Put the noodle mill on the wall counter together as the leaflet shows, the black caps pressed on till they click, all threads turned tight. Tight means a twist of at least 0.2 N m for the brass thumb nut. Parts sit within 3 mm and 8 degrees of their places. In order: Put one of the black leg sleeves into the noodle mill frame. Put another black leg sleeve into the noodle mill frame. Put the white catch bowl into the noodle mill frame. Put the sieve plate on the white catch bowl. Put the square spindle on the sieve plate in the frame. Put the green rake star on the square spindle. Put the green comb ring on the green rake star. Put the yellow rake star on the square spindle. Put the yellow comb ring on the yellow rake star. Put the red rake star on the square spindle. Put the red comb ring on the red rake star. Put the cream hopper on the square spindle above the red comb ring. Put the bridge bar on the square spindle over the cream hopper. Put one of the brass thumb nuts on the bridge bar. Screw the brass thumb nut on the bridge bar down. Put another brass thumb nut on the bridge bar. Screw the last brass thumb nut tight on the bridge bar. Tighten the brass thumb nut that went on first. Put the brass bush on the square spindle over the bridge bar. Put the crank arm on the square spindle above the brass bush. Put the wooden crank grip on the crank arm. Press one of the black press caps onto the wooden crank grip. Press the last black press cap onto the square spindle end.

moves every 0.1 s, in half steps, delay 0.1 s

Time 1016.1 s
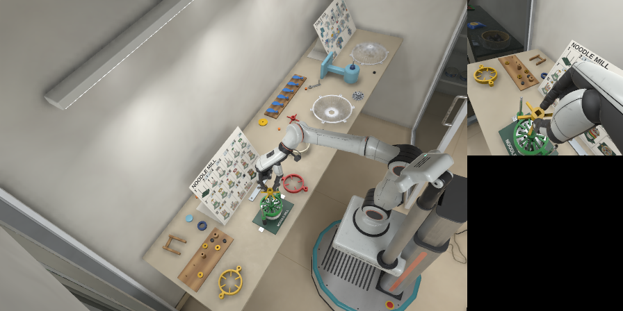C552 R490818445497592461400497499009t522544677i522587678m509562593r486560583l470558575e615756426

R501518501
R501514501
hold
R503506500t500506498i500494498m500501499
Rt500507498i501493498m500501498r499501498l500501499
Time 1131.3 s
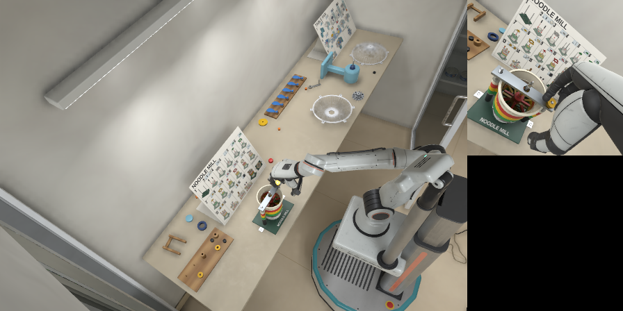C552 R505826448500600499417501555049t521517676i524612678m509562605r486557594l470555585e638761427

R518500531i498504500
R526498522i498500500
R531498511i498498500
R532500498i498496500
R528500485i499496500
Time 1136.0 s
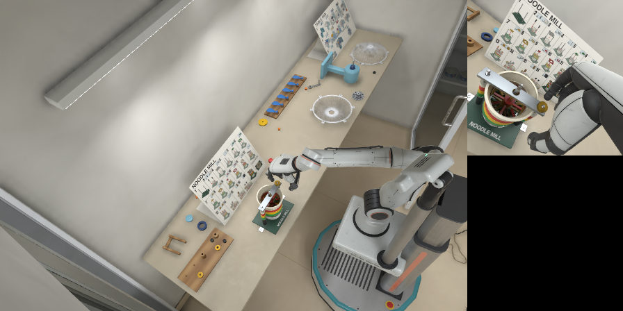C552 R504825454500600499417500556051t521517676i522616678m509562605r486557594l470555585e636760426

R474472472500494500500t501506496i500491490
R455486452500488500500t501510488i501488482
R439500436500484500500t501511481i502489481
R430508428500482500500t500505487i502491488
R429512424499482501500t501503491i501497496
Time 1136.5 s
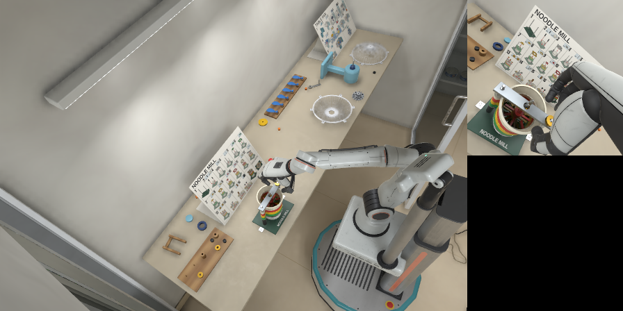C552 R495821444500600500413500549032t522528665i523602661m509562606r486557594l470555585e629758429

R430512425499482501500t501507495i500497499
R430510425497482503500
R428512425497482503500t502505498
R429512427497482503500t500501500i500499500
R429512427497482503500
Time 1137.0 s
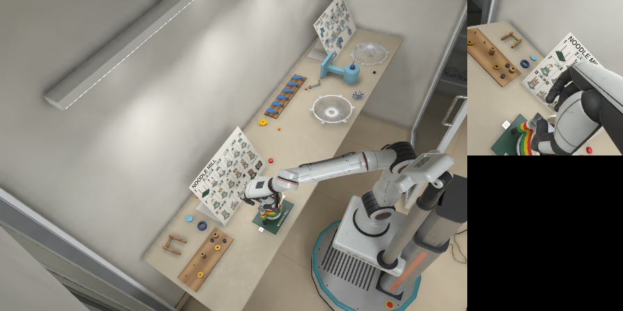C552 R475824423501600500406501533021t524536654i524597656m509562605r486557594l470555585e610756430

R430510425497482503500
R432510427497482503500
R430510428497482503500
R429512427497482503500
R426518430497482503500
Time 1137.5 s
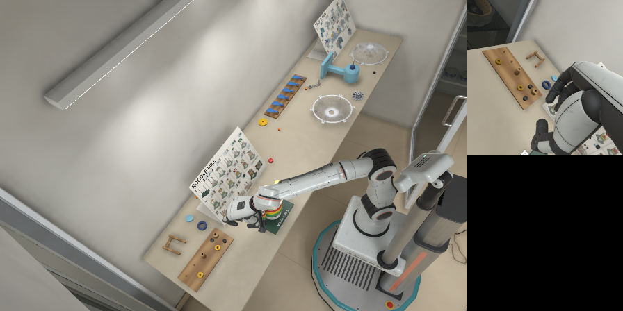C552 R456827402501600500401501517021t523536655i524596656m509562605r486557594l470555585e589758425

R426524435497482503500
R424532441497482503500
R422538445497482503500
R421544455497482503500
R421552464497484503500
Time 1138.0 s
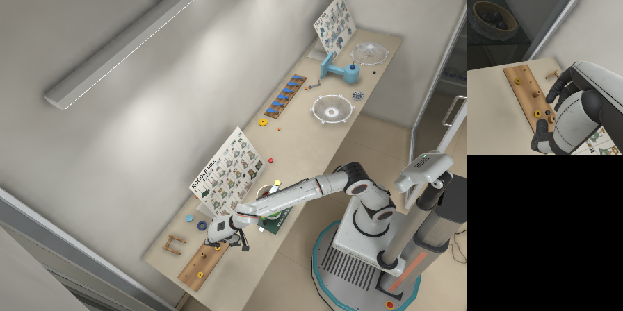C552 R436835384502600500400502500021t523536655i524596656m509562605r486557594l470555585e567767418

R424560472499486504500
R423562476497486506500
R423564479496484504500
R426564482497486503500
R432560482497488503500
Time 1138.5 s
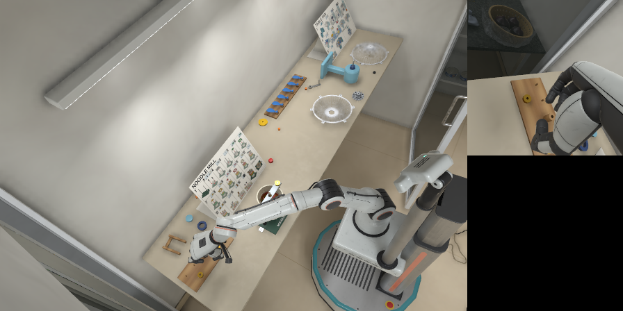C552 R414851375502600500401502484021t523536655i524596656m509562605r486557594l470555585e545785413

R440550484499490504500
R457536490499492504500
R472522495499494504500
R486508500
R496500502
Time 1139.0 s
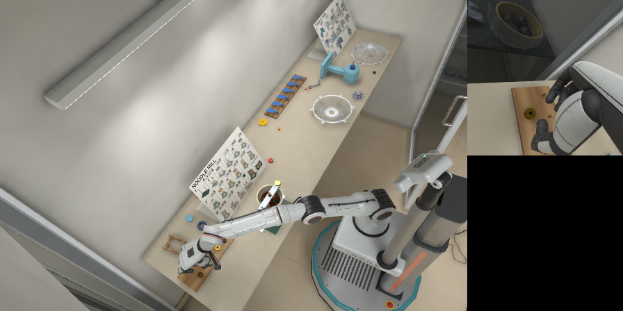C552 R400864370501600500403501475021t523536655i524596656m509562606r486557594l470555585e530808410

hold
hold
R503510497
R504522493
R507536487497500500500
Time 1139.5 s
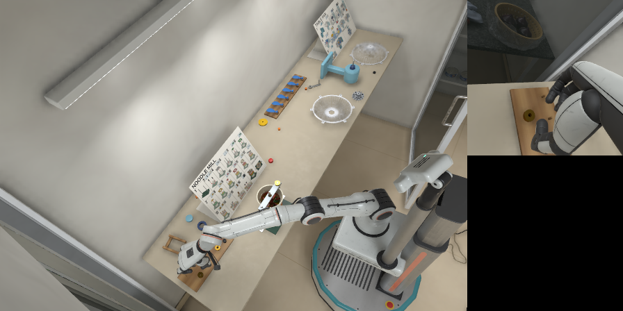C552 R399865370500600500403500475021t523536655i524596656m509562605r486557594l470555585e530809410

R508540488
R505534491
R506522494
R504510498
hold
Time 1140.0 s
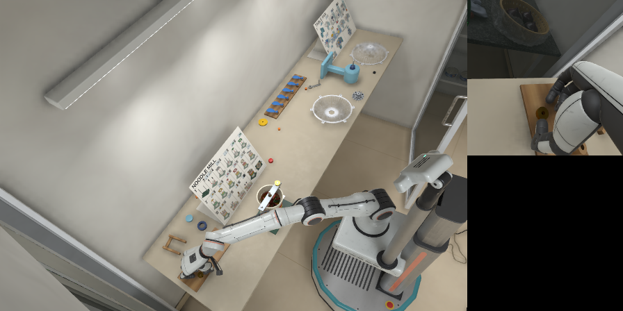C552 R400875367500600498403500475021t523536655i524596656m509562605r486557594l470555585e530808409

hold
Rt500502500i500497500
Rt501505500i501495500
hold
Ri501495500
Rt500502500i500495500
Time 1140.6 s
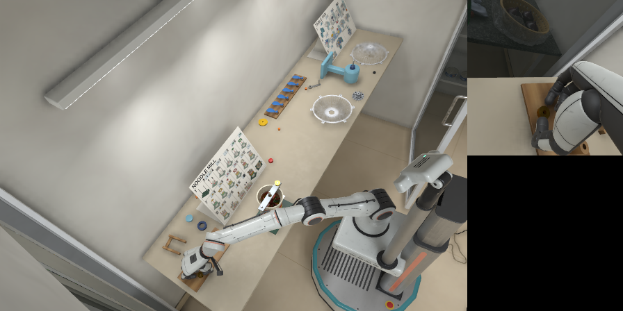C552 R400875367500600498403500475015t524541655i525592656m509562605r486557594l470555585e531808409

Ri500495500
Rt500503500i500495500
Rt500503500i501495500
Rt500499500i500499500
Rt500501499i500498499m499500499r500500499l500500499
Rt500504498i500497498m500500496r500500496l500500497
Rt501506497i501495497m500499495l501500496
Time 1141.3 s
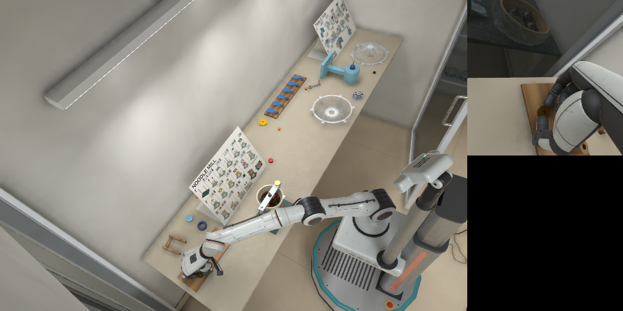C552 R400875367500600498403500475010t524542655i525586657m509561605r486557594l470555585e530808409

Rm500500495r500500496l501501496
Rt501506498i501494498m500500495r500500496l501501496
Rm500500495r500500496l501501496
Rm500500496r500501496
Rm500500496r500501496l500501497
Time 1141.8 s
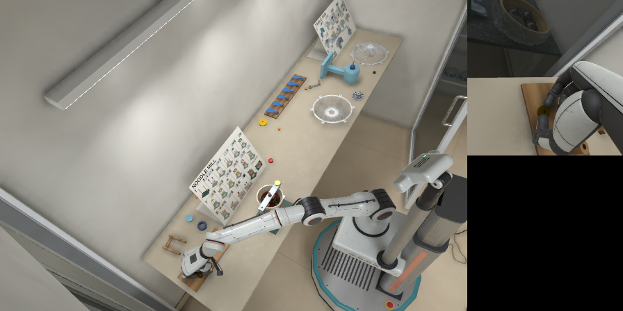C552 R400875367500600498403500475007t525544654i525585656m509561597r486557587l470557578e530808409

R503496500m500500496r499501496l500501497
R504482501m500500496r499501496l500501497
R509466505
R523446519500496500500t500507498i501494497m500502498r500502498l500501498
R542436532500494500500
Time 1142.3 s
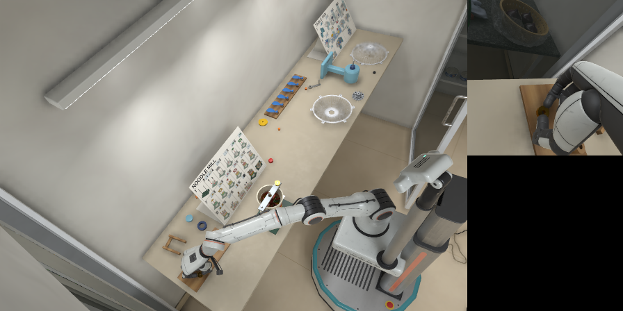C552 R400872367500600498403500475007t525544654i525584656m509561591r486558581l470558574e531806409

R555424544500492500500
R562426548501492499500m500501499r499502499
R568428554501490499500
R571432554501490499500
R574438559500490497500
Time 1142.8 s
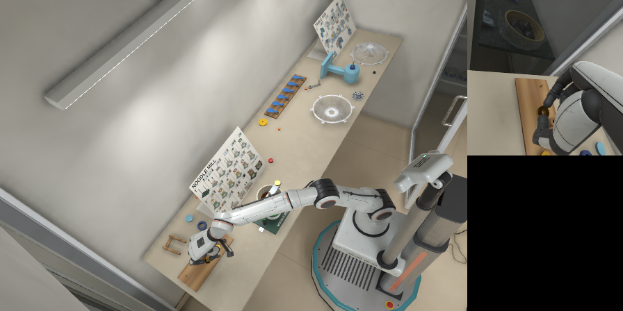C552 R414854379499600499405499468008t525544655i525584656m509564589r486561580l469559572e545784417

R576448559500490497500
R578456563500488497500
R582458565500488497500
R582460565501488496500
R584462566501488496500
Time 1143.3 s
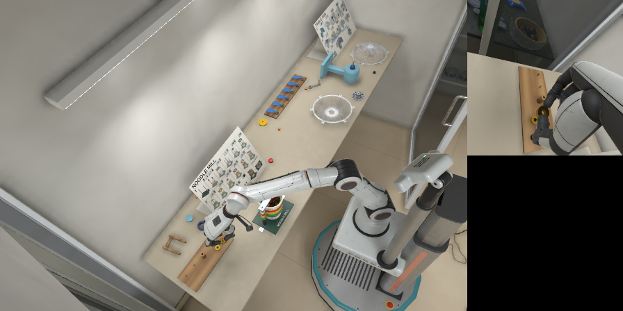C552 R434841395498600499409498459008t525544655i525584656m509564589r485561580l469559572e565767425

R582464565500490497500
R582464565500490497500
R581462563501488496500
R581462566501488496500
R579462565501488496500
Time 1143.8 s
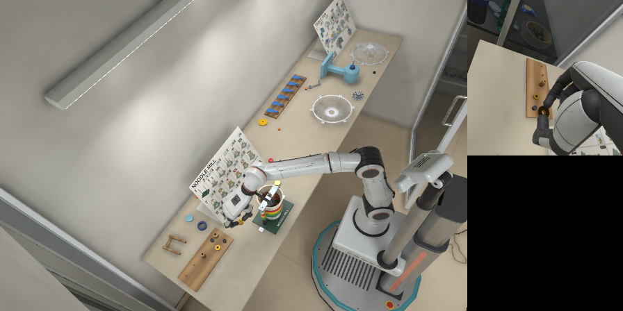C552 R456831413498600499414498449008t525544655i525584656m509564589r485561580l469559572e586759431

R578464563501488496500
R571468556500490497500
R559476548498492496500
R535498527
R512520511501498496500
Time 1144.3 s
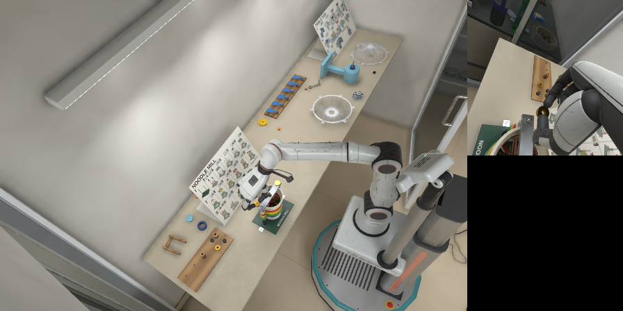C552 R475823429498600499419498442008t525544655i525584656m509564589r485561580l469559572e600756431

R501520501
hold
hold
hold
R503500497503500494500
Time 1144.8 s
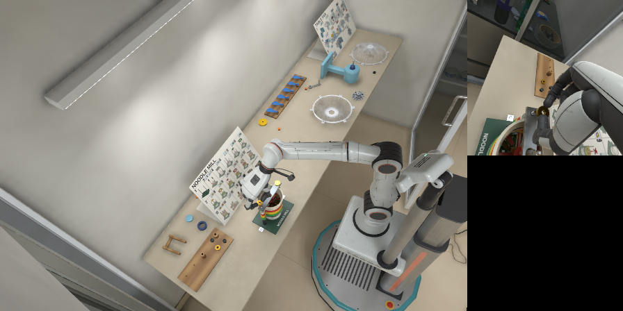C552 R476826430500600499419499441008t525544655i525584656m509564589r485561580l469559572e600756432

R506504494505500489500
R507506490507500487500
R507506490507500487500
R504512493
R503514497500500497500
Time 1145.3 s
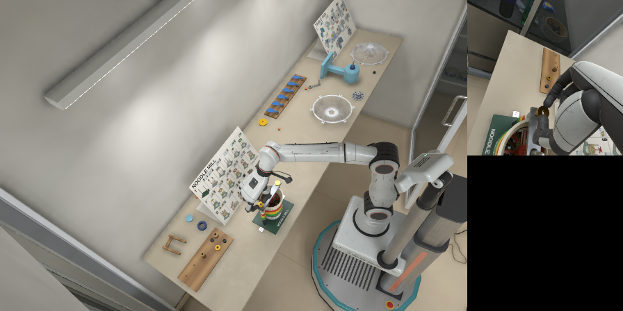C552 R478827428509600504420510441008t525544655i525584656m509564589r485561580l469559572e597757432

hold
hold
R503498500
hold
hold
hold
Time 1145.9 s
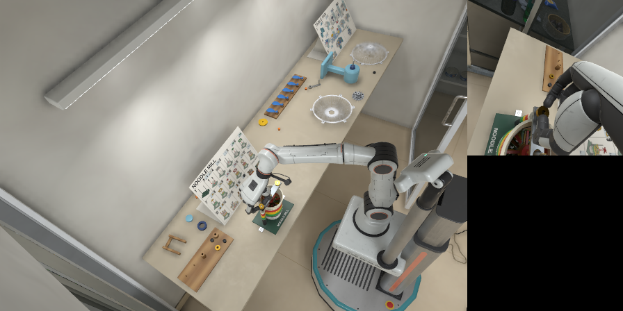C552 R478829428510599504420511441008t525544655i525584656m509564589r485561580l469559572e596757432

R501500501500504500500
R503500503500522500500
R504500504500542500500
R504498504501552501500
R503498503501552501500
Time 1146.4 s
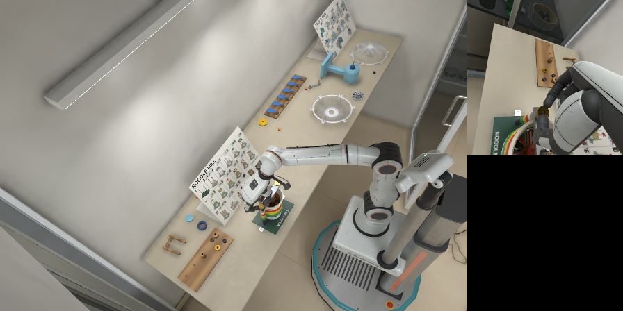C552 R478830428512599501409511460008t525545655i525584656m509564589r485561580l469559572e599756431

R503498503501552501500
R504498504501554501500
R506498503501554501500
R504498501503552500500
R504498501503554500500
